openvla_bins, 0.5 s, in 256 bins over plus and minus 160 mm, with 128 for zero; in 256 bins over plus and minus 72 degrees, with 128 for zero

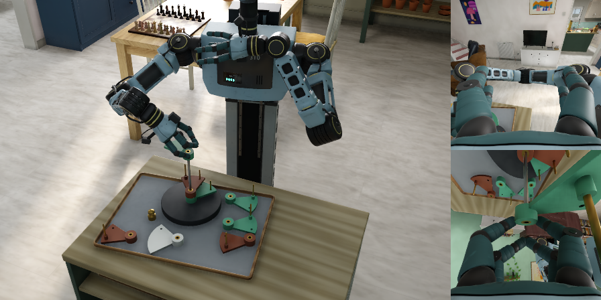R -102 -7 1441, 70 58 42, 2 -60 80, 26, tips 19 -20 130, 19 21 131, -19 5 125, -19 -5 125. L -59 -312 1457, -96 -2 26, 23 -56 80, 112, tips 19 66 131, 19 -66 131, -19 -66 131, -19 66 131. Base. Camera 1889, -1 -81 -59

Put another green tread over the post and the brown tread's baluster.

128 166 155 128 128 128 25 128 128 128 128 128 128 128 128 128 128 128 128 128 128 128 128 128 128 255 128 128 128 128 128 128 128 128 128 128 128 128 128 128 128
